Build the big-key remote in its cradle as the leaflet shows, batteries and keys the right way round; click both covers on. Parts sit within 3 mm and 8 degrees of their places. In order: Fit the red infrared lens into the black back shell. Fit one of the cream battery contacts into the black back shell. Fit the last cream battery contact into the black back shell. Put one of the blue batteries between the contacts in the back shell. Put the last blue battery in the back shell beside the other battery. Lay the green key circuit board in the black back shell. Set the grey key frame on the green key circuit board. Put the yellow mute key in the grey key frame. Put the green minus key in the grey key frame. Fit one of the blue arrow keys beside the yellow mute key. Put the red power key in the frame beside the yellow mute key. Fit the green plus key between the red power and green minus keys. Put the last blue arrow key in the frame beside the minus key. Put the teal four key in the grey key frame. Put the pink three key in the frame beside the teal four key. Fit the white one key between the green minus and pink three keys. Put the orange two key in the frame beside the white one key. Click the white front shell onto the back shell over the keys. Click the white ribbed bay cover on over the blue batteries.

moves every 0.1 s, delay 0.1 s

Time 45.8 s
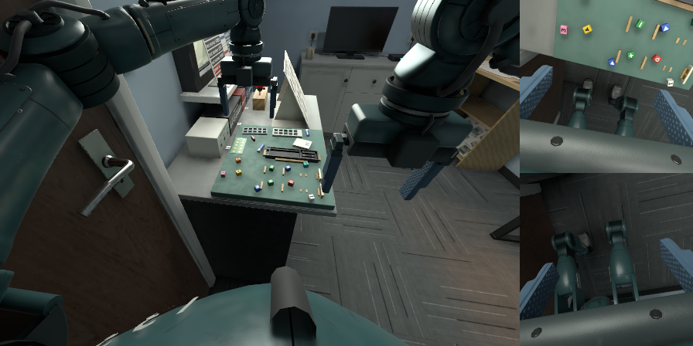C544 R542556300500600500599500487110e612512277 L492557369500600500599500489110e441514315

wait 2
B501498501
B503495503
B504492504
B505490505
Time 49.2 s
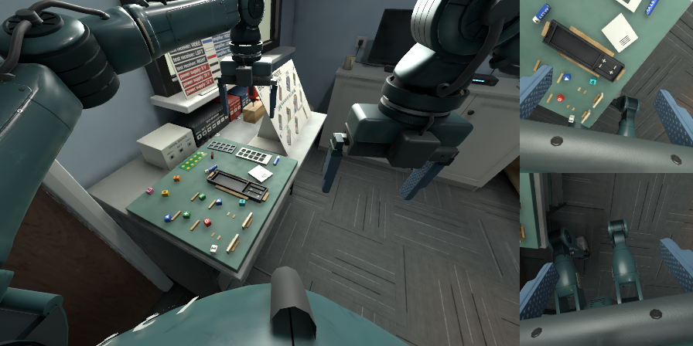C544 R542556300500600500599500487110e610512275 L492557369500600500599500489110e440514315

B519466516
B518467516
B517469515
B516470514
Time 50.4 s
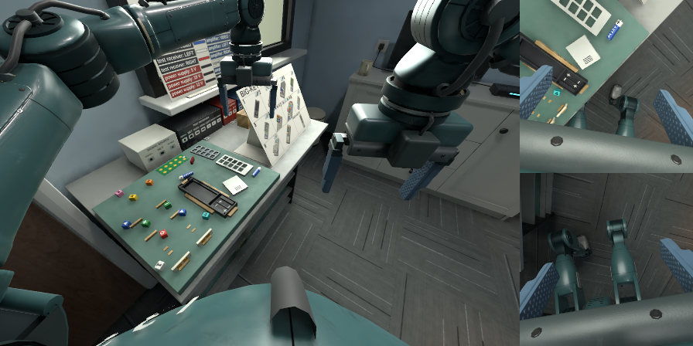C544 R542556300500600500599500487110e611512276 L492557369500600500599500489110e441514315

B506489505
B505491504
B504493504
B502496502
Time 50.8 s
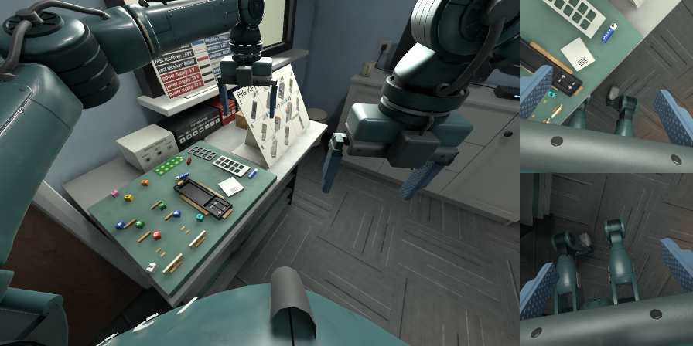C544 R542556300500600500599500487110e612512277 L492557369500600500599500489110e441514315

hold
B501498503
B504495508
B507491515
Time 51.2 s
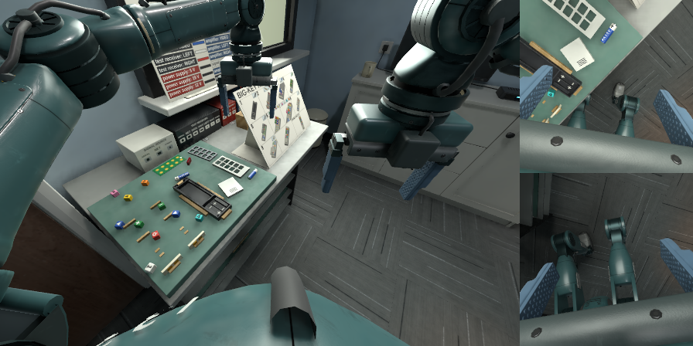C544 R542556300500600500599500487110e612512277 L493557369500600500599500489110e442514315

B510488521
B513485527
B516482532
B519479538
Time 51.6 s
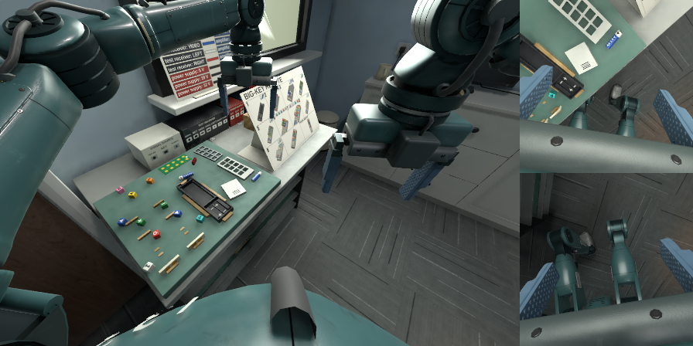C544 R542556300500600500599500487110e612512277 L492557369500600500599500489110e441514315

B521476543
B523473547
B525471552
B527469556
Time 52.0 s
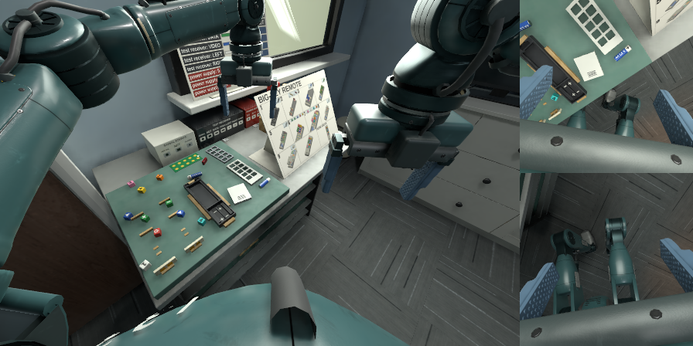C544 R542556300500600500599500487110e611512274 L492557369500600500599500489110e441514315

B529468559
B531467561
B532465564
B533464565
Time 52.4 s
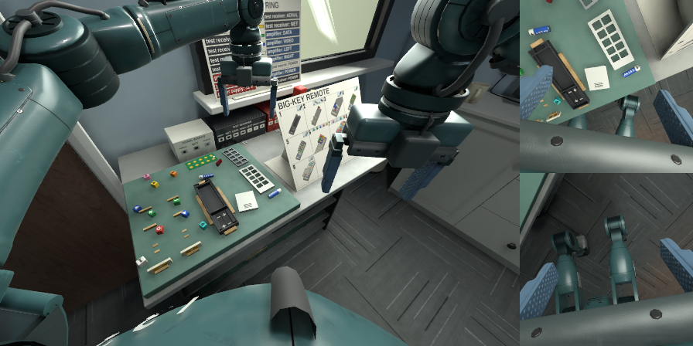C544 R542556300500600500599500487110e612512277 L492557369500600500599500489110e441514315

B533464567
B533464567
B533464567
B533464566
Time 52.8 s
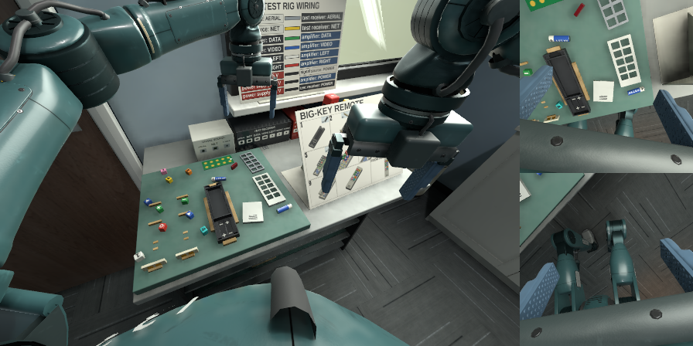C544 R542556300500600500599500487110e611512273 L492557369500600500599500489110e441514315

B532465564
B531466562
B529468559
B527470556
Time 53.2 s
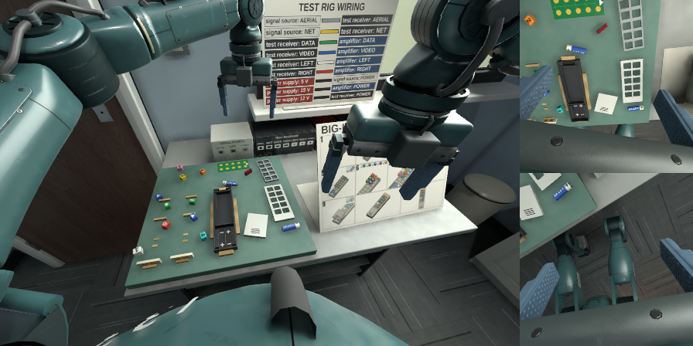C544 R542556300500600500599500487110e611512273 L492557369500600500599500489110e441514315

B526471553
B524473549
B522475544
B519478539
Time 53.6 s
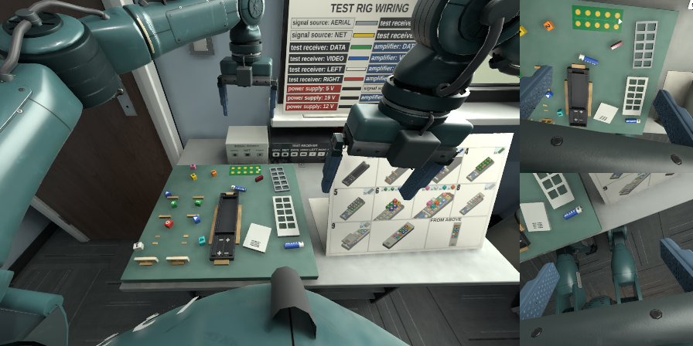C544 R542556300500600500599500487110e611512274 L492557369500600500599500489110e441514315

B516481534
B513485528
B510488521
B507491515
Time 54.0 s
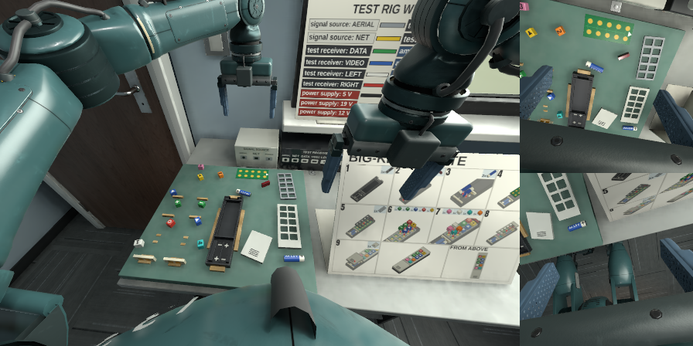C544 R542556300500600500599500487110e612512276 L492557369500600500599500489110e441514315

B504494510
hold
hold
hold
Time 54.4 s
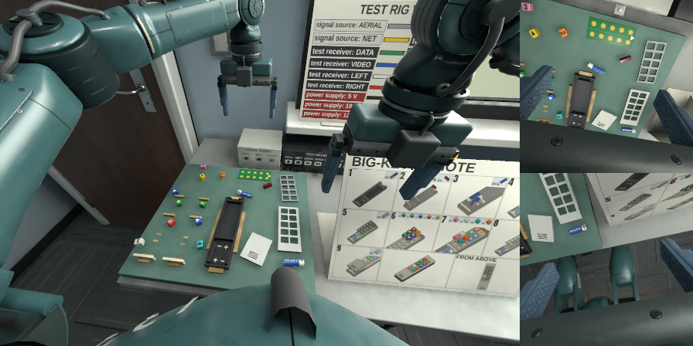C544 R542556300500600500599500487110e612512277 L492557369500600500599500489110e441514315

hold
R502499500 L501502500500499500460
R513495502 L504515497500495500460
R526491505 L508530494500491500460
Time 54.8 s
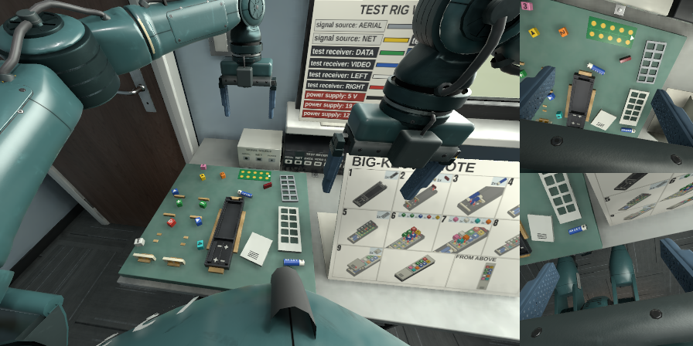C544 R543556300500600500599500488110e612512277 L493558368500600500600500490100e441514315

R539487507 L512543491500487500460
R547483508 L514552489500483500460e498519505
R550482508 L515557488500482500461e502521505
R551482508e517505471 L515557488500482500500e503523505
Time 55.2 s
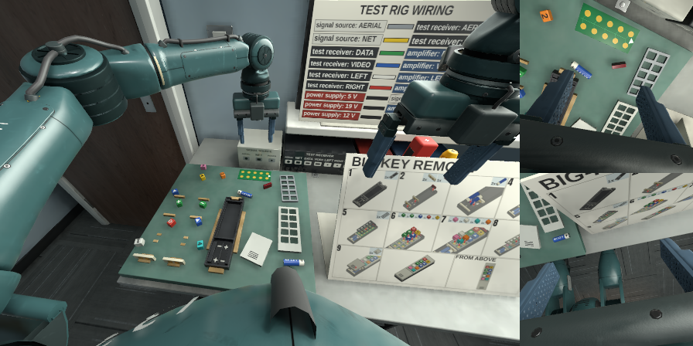C544 R561549303500600500599500487110e621516268 L498579364499600500599501512064e440521317

R551482509e514499471 L515556488500482500500e507525504
R549482508e510499476 L515554488500482500500e508525504
R539486506e507499483 L512543491500486499500e508520502
R526491505e503496489 L508528494500491499500
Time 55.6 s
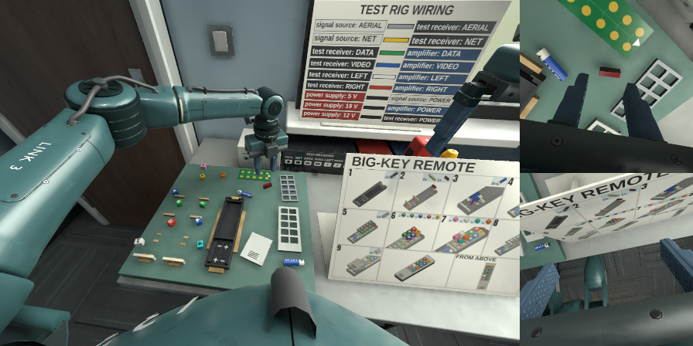C544 R582542306500600500599500487110e627517256 L504603359499600499592501538039e443532319

R513495503e501496493 L503514497500495500500
R505498501501500500500 L501505499
hold
hold
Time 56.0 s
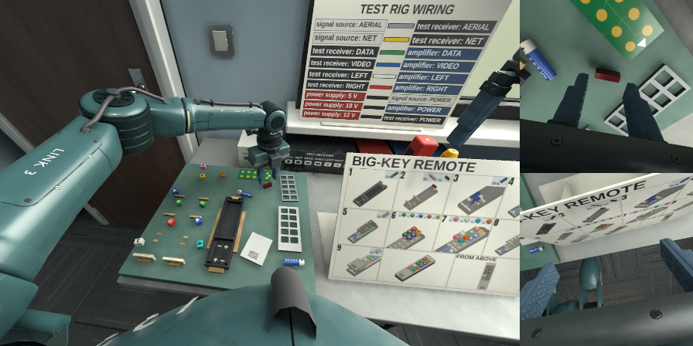C544 R588540307499600500599501487110e628515252 L506608358499600499590501544039e445536319

hold
hold
L499506501500499500500
L499511502500498500500
L500513502
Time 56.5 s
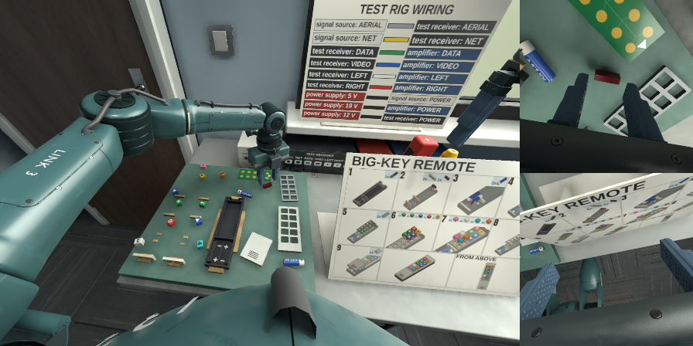C544 R588540308500600500599500487110e628515252 L506610358499600499589501545039e445536319

L501511501
L501507500
L500504500
hold
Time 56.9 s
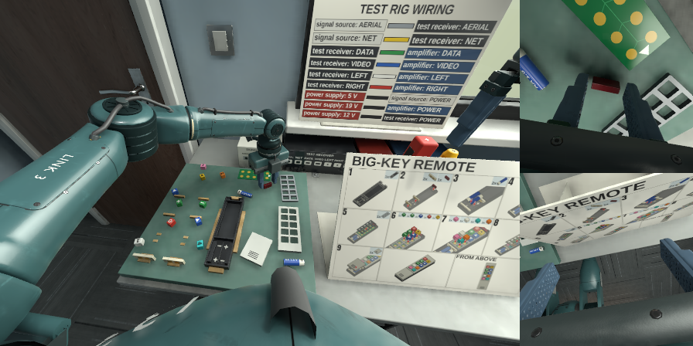C544 R588540307500600500599500487110e628515252 L506614359499600499589501545039e446539319

L500501500500500500487
L500500500
hold
hold
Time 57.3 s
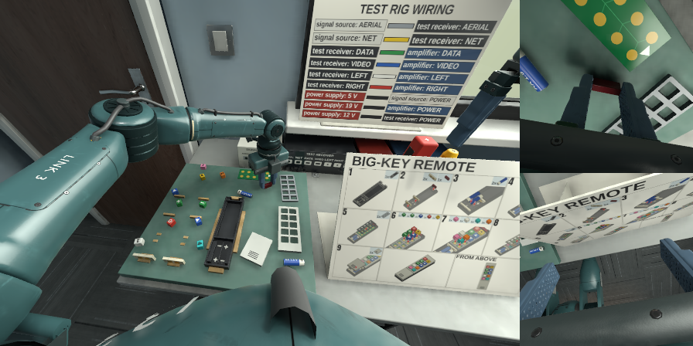C544 R588540308500600500599500487110e628515252 L506614359499600499589501545030e446539319

L500498500500500500494
L500492500
L500486500
L500484500
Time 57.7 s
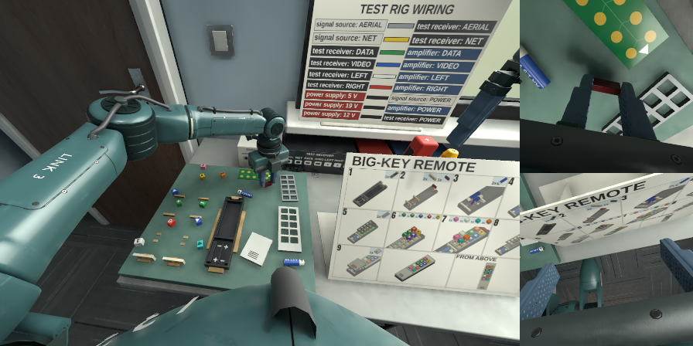C544 R588540308500600500599500487110e628515252 L506611359499600499589501545029e445538319

L498486499500501500500
L490487493500506500500
L480487487500513500500e475486499
L471490481500519500500e466486497
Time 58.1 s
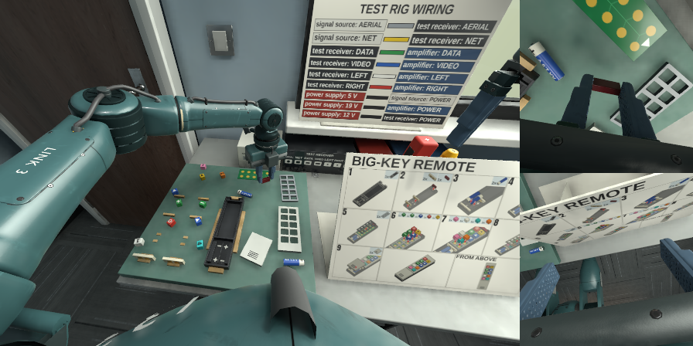C544 R588540307500600500599500487110e628515252 L503605357499600500592501539029e442535319

L465495477499523500500
L463500475499525500500
L464505476499524500500
L472509481499519500500
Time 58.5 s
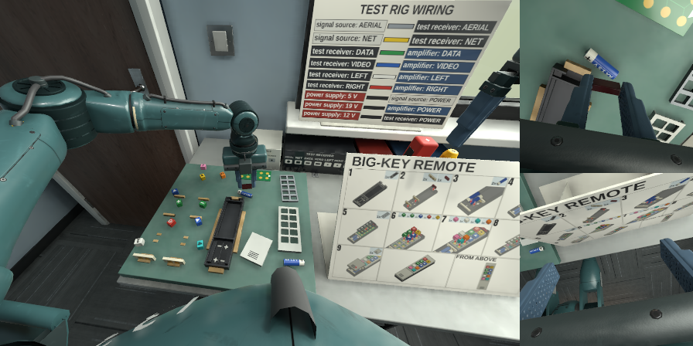C544 R588540307500600500599500487110e628515252 L488604346500600500600500505029e425531316

L482510488499513500500
L490507494500507501500
L496503497
L499501499
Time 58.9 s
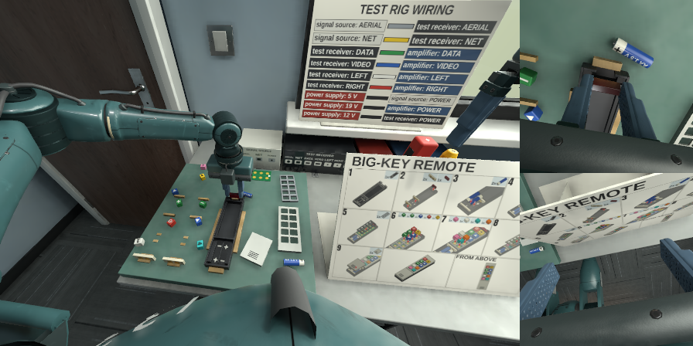C544 R588540307500600500599500487110e628515252 L481607342499600500599501488029e415532313

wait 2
L500501500
L499503501
L499504501
L500504501
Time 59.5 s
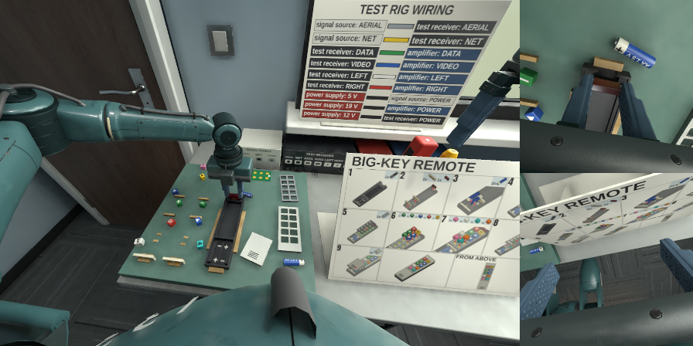C544 R588540307500600500599500487110e628515252 L481608342499600499599501488029e415533313

L500505500
L500505500
L500505500
L500505500e500500500
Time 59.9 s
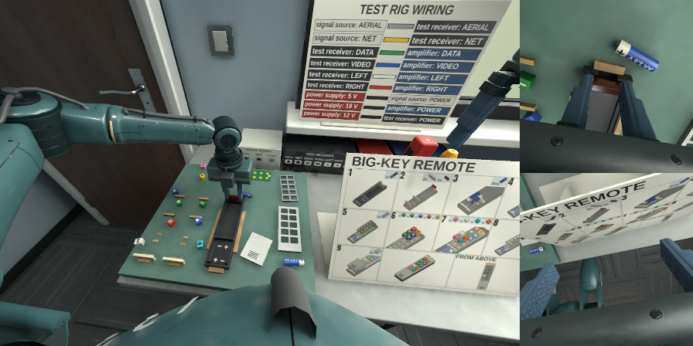C544 R588540308500600500599500487110e628515252 L480610342499600500599501488029e415534313

L500505500e500500500
L500504500e500500500
L500503500
hold
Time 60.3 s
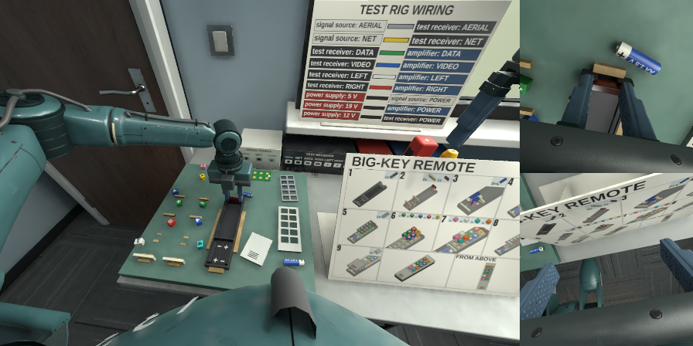C544 R588540308500600500599500487110e628515252 L480612342499600500599501488029e415534313

L500501500
hold
hold
L500501500500500500510
L500501500500500500507
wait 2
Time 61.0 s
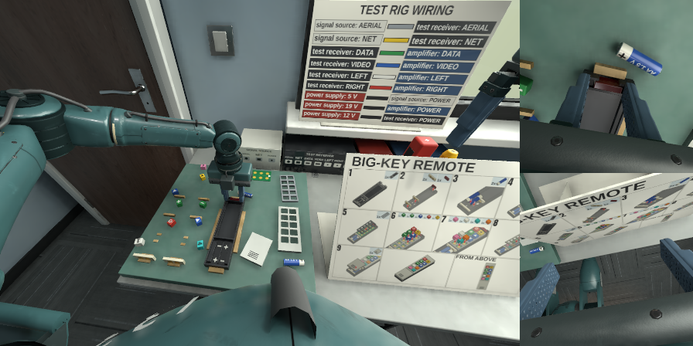C544 R588540308500600500599500487110e628515252 L480612342499600500599501488036e415534313

L500497500
L500489500
L494482495500500500523
L483480485
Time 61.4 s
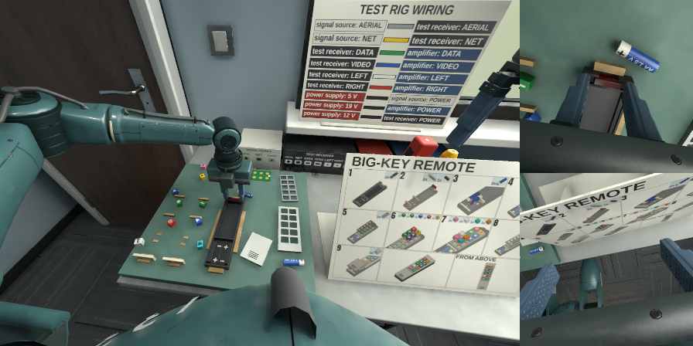C544 R588540307500600500599500487110e628515252 L479608341499600500599501488037e414532312

L471482475
L460485467e458490474
L455490463e453494467
L454495461e454500462
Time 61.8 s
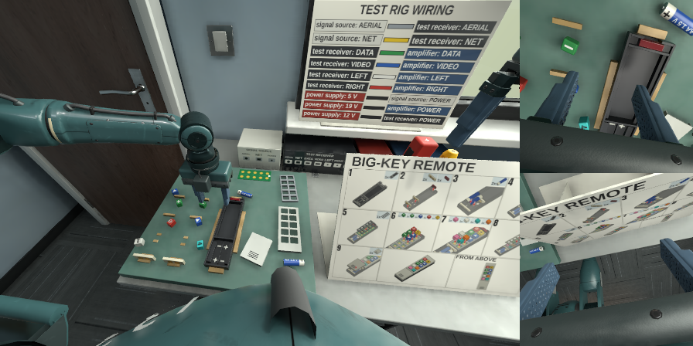C544 R588540307500600500599500487110e628516252 L466602330500600500599500488059e401529305

L454499461e456504457
L454502461e457508451
L454506461e460513445
L454509461
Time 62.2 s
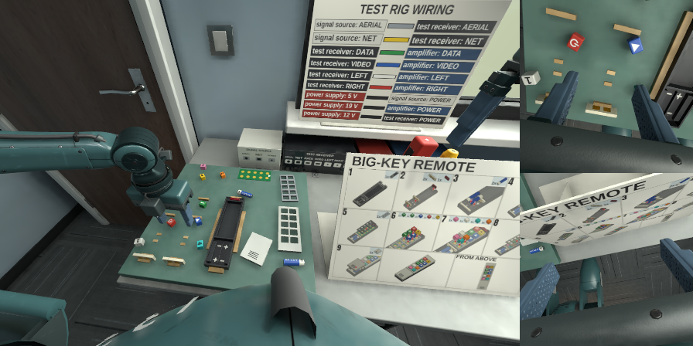C544 R588540307500600500599500487110e628516252 L446602313500600500599500488059e381530286

L460512466
L472513475
L483510485
L492505494
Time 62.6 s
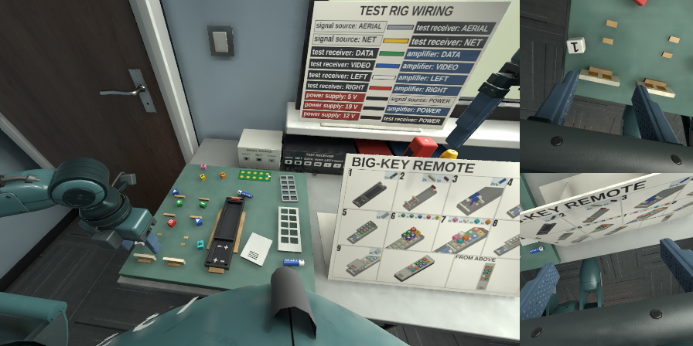C544 R588540307500600500599500487110e628516252 L431607300500600500599500488059e369538262

L497502498
hold
hold
hold
L500506501
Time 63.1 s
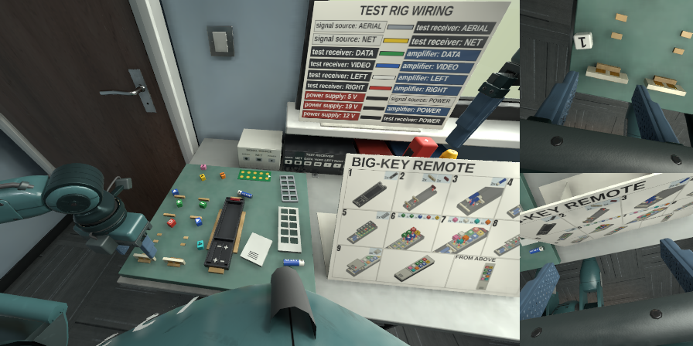C544 R588540307500600500599500487110e628516252 L430608299500600499599500488059e369539259

L500511501
L500513500
L500511500
L500507500
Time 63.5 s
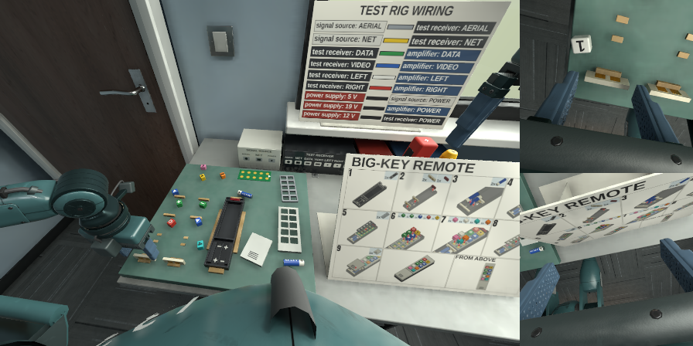C544 R588540307500600500599500487110e628516252 L430612299499600499599501488059e369539260

L500504500
L500502500
hold
hold
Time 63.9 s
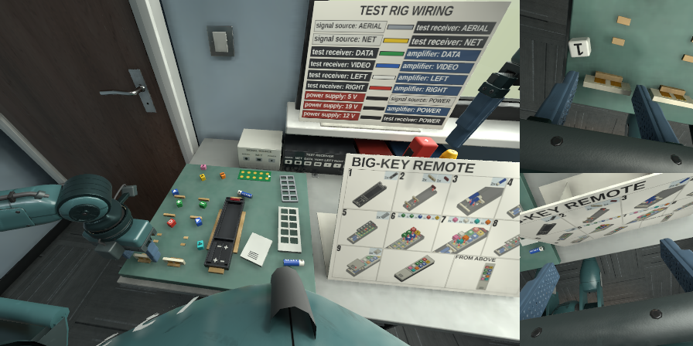C544 R588540307500600500599500487110e628516252 L430614299499600499599501488059e369539261

L500500500500500500486
hold
hold
hold
